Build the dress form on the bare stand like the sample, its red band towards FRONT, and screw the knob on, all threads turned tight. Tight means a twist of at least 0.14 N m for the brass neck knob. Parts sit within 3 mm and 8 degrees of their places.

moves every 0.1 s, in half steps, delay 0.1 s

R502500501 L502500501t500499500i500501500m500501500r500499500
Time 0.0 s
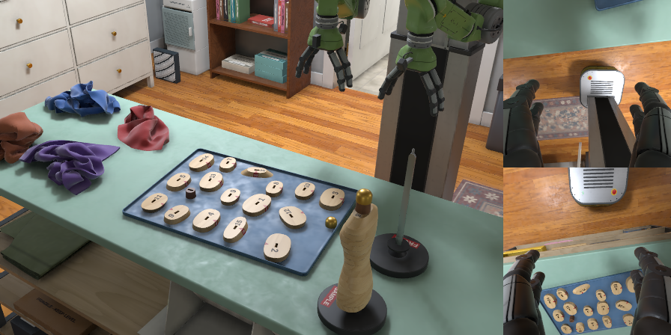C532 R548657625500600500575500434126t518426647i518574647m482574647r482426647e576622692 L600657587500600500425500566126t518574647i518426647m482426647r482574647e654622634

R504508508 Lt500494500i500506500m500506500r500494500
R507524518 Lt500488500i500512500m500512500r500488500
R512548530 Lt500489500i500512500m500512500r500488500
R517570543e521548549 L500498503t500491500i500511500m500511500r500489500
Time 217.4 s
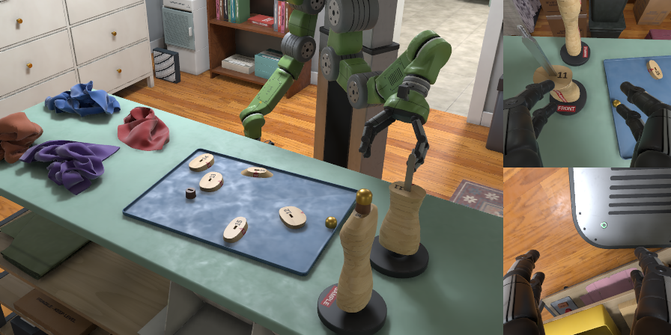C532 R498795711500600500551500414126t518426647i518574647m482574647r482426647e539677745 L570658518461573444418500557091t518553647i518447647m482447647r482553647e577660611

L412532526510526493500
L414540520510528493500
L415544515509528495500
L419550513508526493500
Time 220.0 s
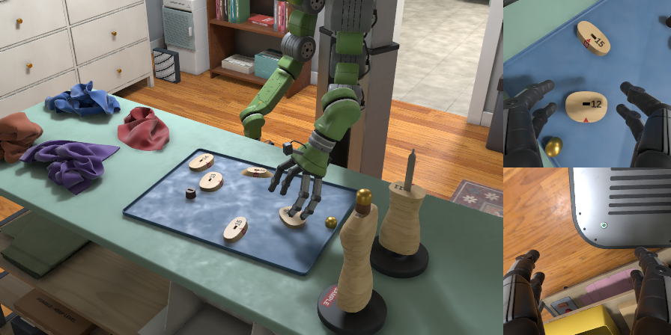C532 R498795711500600500551500414126t518426647i518574647m482574647r482426647e539677745 L519695531454587481461500592091t518553647i518447647m482447647r482553647e561670613

L500526500
L500530500
L502528501
L500520503
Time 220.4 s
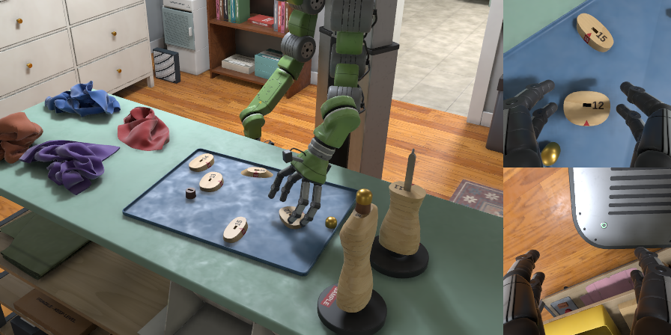C532 R498795711500600500551500414126t518426647i518574647m482574647r482426647e539677745 L519701530454587481461500592091t518553647i518447647m482447647r482553647e562672613

L499514502
L499510502
hold
L502500501
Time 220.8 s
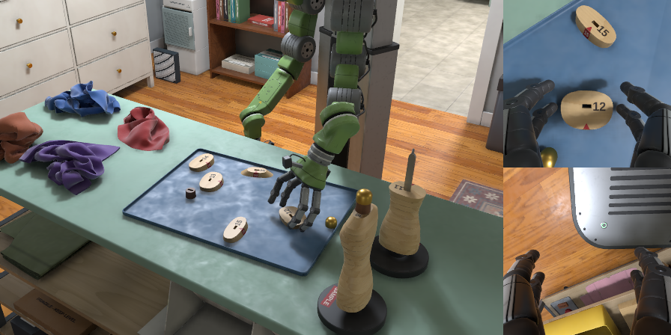C532 R498795711500600500551500414126t518426647i518574647m482574647r482426647e539677745 L519704530454587481461500592091t518553647i518447647m482447647r482553647e562673614

hold
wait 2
Lm500511501r500489501
hold
Lm500511500r500489500
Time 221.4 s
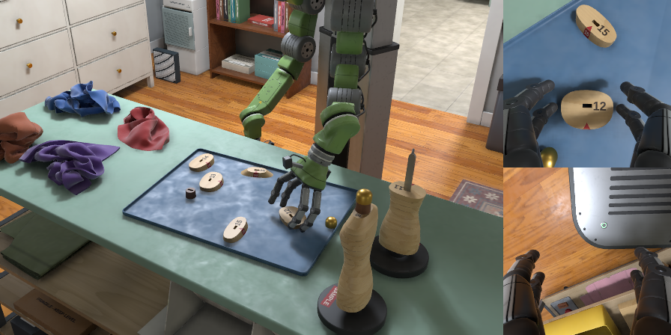C532 R498795711500600500551500414126t518426647i518574647m482574647r482426647e539677745 L519704530454587481461500592091t518553647i518447647m482449647r482551647e562674614

Lm500511500r500489500
hold
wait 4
L499480502
L500458500
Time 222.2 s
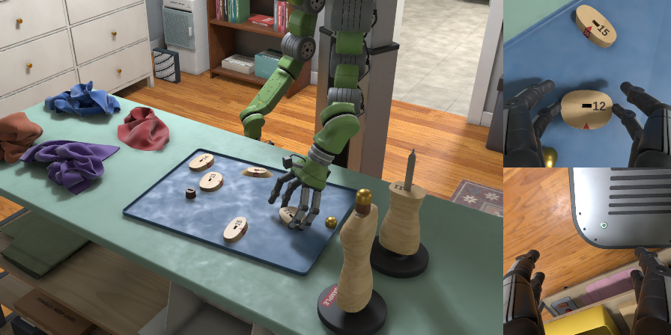C532 R498795711500600500551500414126t518426647i518574647m482574647r482426647e539677745 L519704530454587481461500592091t518554647i518447647m482455648r482545647e562674614

L512432491500498500500
L521414483500494500500
L527408475500490500500
L530412470500490500500
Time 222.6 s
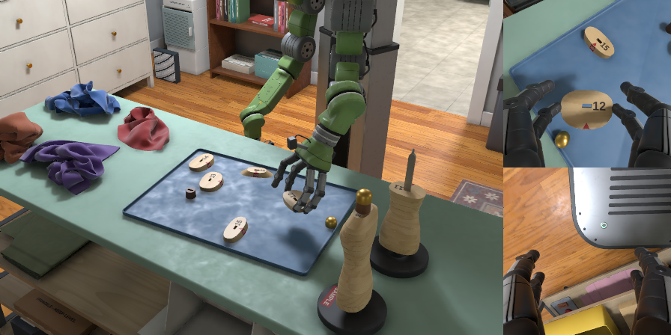C532 R498795711500600500551500414126t518426647i518574647m482574647r482426647e539677745 L522688528455587479458500591091t518553647i518447647m482455648r482545647e562667611

L534412468500490500500
L537412468500488500500
L539414469500486500500
L542416469498486499500
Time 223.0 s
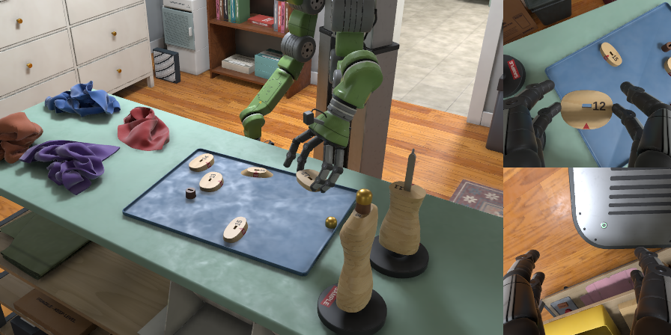C532 R498795711500600500551500414126t518426647i518574647m482574647r482426647e539677745 L530669520456586475450499587091t518553647i518447647m482455648r482545647e563655603

L544416469498488499500
L547420468500486500500
L548422467500486500500
L554424466498486499500
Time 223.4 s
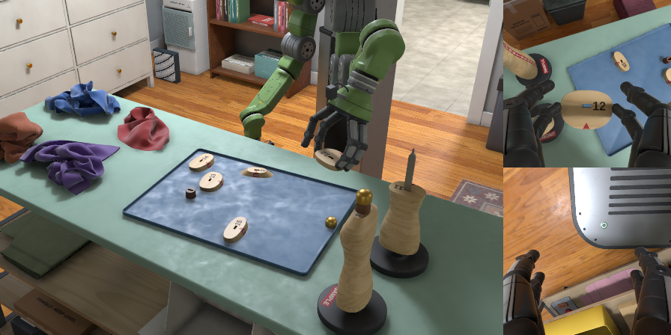C532 R498795711500600500551500414126t518426647i518574647m482574647r482426647e539677745 L540652512459587471441499581091t518553647i518447647m482455648r482545647e566642596

L558428467498484499500
L563434468498482499500
L568438467498480499500
L574448466498480499500
